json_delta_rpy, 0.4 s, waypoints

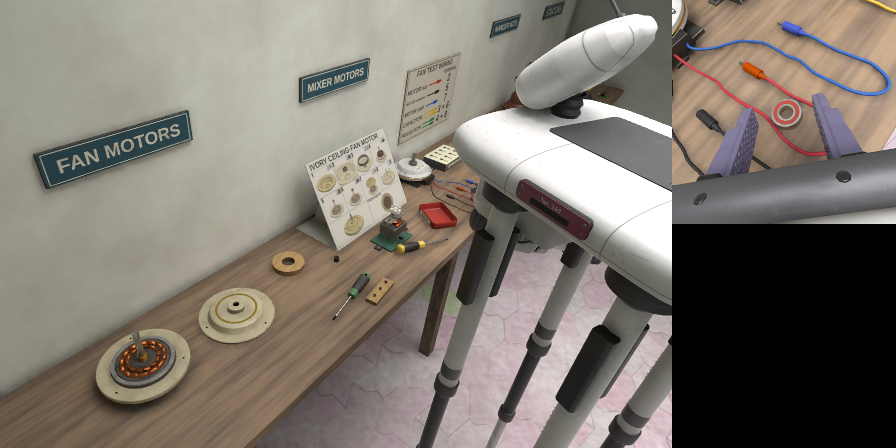R 729 -443 55, 77 -26 -58, -32 -95 0, 50. Base. Camera -371 747 919, 73 -38 -57, -43 -90 5

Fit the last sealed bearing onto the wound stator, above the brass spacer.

{"arm": {"position": {"x": 20.4, "y": -4.2, "z": -33.3}}, "base": {"forward": -0.2, "left": 0.1, "turn_left": 0.0}}
